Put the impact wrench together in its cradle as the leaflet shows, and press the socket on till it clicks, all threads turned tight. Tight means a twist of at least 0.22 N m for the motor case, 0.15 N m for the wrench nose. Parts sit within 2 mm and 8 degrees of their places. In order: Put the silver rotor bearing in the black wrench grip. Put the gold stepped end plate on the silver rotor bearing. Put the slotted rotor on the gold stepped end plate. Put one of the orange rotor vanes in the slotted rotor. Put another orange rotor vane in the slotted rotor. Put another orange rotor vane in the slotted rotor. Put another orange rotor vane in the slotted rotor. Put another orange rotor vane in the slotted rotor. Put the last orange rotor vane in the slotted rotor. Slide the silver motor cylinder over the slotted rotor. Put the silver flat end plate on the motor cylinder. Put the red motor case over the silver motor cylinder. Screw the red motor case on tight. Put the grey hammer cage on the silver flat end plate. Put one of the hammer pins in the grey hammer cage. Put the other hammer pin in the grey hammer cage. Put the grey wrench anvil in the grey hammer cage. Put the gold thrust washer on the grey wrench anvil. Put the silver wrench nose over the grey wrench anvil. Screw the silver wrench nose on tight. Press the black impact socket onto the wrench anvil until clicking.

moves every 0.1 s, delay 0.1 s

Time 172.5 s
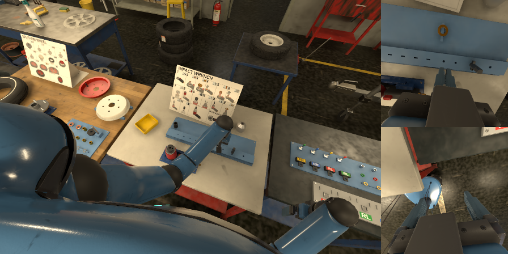C556 R614690266500600500594500466094e552653223 L540698355505599509592500460005e486645293

L447486492
L447487493
L447487493
L447488493
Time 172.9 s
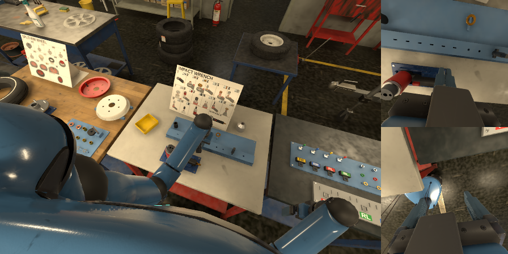C556 R614690266500600500594500466094e552653223 L517691352505599509592499460005e473650284

L447489493
L448489493
L454490494
L462491495
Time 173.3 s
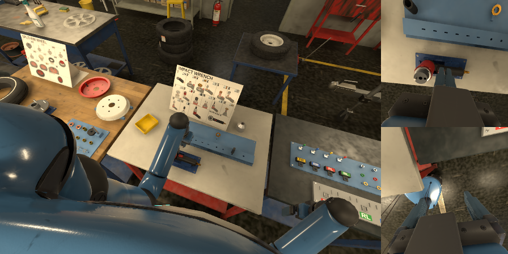C556 R614690266500600500594500466094e552653223 L493685348505599509592499460005e464653275

L472494497
L482497498
L492501500
L499504501
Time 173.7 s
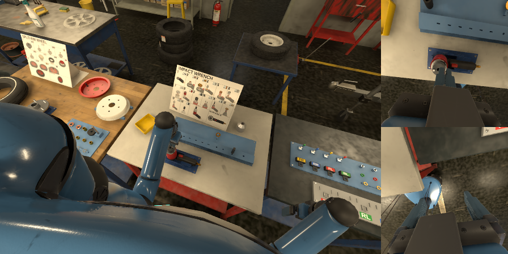C556 R614690266500600500594500466094e552653223 L482682347504599509592500460005e461653270

L502505501
L502504501
hold
hold
